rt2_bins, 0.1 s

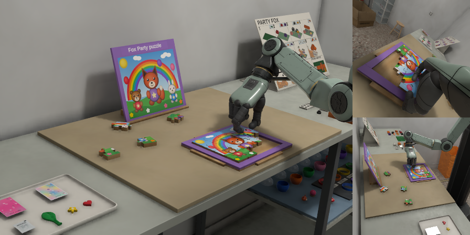R 475 -225 27, 5 2 -100, 42 91 4, 21, tips 22 28 129, 23 82 132, 8 54 76, -13 52 67. Base. Camera 236 1197 585, 29 -89 -35, -94 -33 6

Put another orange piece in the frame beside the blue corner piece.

0 128 128 128 128 128 128 211 128 125 129 128 131 129 128 128 128 128 128 128 128 128 128
